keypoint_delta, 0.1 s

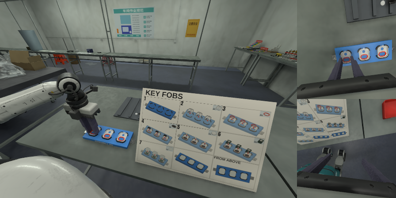R 292 191 2, 0 100 0, 85 0 -53, 128. L -276 409 316, 0 100 0, 97 0 -23, 32. Base. Camera 1263, 0 57 82, 100 0 0

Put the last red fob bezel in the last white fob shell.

L500501500515499497485499503 B500500500
